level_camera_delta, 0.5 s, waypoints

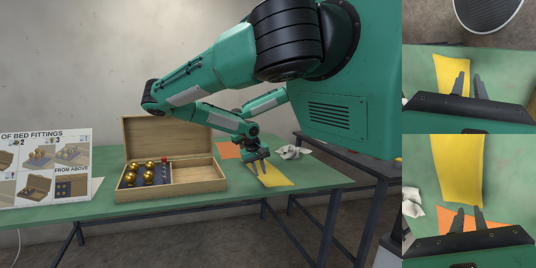R 239 423 1018, 30 94 12, -89 33 -33, 22. L 248 424 780, 32 95 6, -95 32 1, 22. Base. Camera 494, -1 30 95, 100 2 0

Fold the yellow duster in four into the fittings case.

R574458499487440530500 L472454521513558531500
